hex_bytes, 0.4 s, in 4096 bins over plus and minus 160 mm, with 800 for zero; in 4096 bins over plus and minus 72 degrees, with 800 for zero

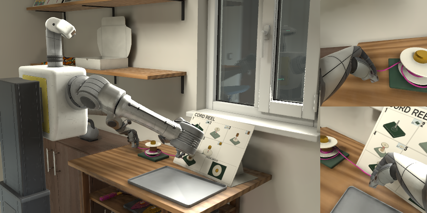R 99 607 1792, -22 96 19, 66 0 75, 0, tips 19 47 124, 19 58 125, 7 48 68, -12 47 60. L -140 637 2065, 35 93 -13, -34 -1 -94, 0, tips 19 -45 122, 20 -56 124, 7 -49 68, -11 -47 60. Base. Camera 673, 0 19 98, 100 1 0

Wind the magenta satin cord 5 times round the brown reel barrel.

800800800800800800FFE800800800800800800800800800800800800814A1980D87178D6D1FFF800800800800800800800800800800800800800800800
